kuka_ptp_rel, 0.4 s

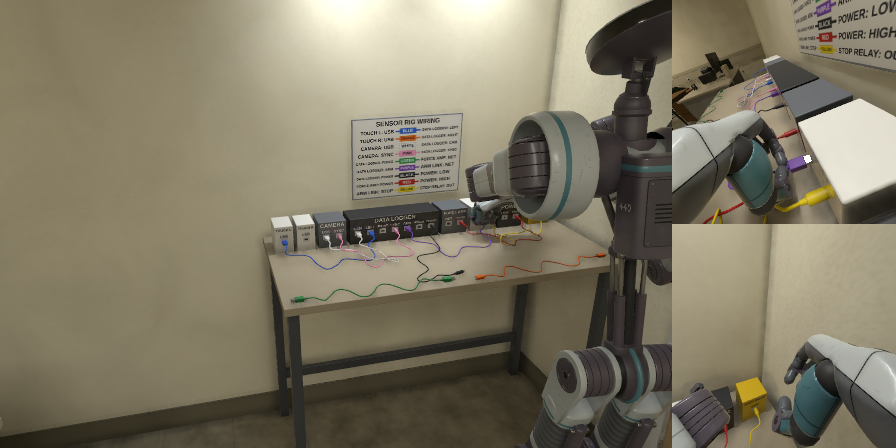R joints 39 17 -5 121 0 -93 52, 728 -267 327, 48 20 -85, 74 -62 27, 11, tips 24 36 133, 26 81 135, 9 54 93. L joints 78 -3 -82 41 37 -105 147, 843 4 42, 23 7 -97, 17 -98 -3, 0, tips 24 -47 134, 28 -66 136, 9 -55 79. Torso joints 557. Base. Camera -1066 744 817, 93 -8 -36, -9 -100 -2

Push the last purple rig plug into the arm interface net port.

R: GRIP(11.0)
L: PTP_REL {A1 0.09, A2 -0.30, A3 0.05, A4 -0.40, A5 -0.04, A6 0.03, A7 -0.11}
